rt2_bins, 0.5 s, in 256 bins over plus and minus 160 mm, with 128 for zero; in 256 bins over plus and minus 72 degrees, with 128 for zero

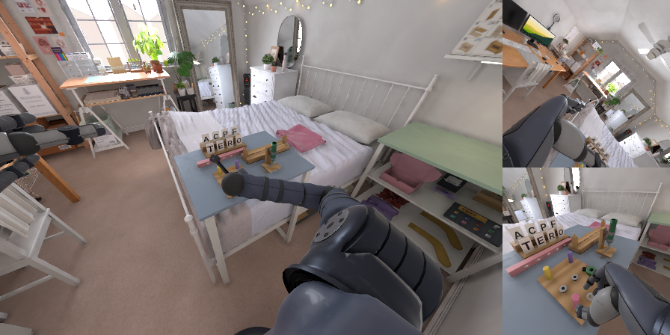R 525 -374 80, 58 5 -82, 8 -100 0, 18, tips 15 24 124, 15 70 126, 7 44 74, -10 41 66, -21 39 59. L 421 -32 490, 48 -87 -11, -88 -48 3, 96, tips 15 12 123, 21 -106 124, 4 -106 125, -13 -107 122, -28 -104 102. Camera 109 -62 585, 54 -56 -64, -72 -69 0

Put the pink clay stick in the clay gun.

0 137 127 116 128 128 128 207 128 128 128 128 128 128 128 128 128 128 128 128 128 128 128 128 128 128 128 128 128 0 128 128 128 128 128 128 128 128 128 128 128 128 128 128 128
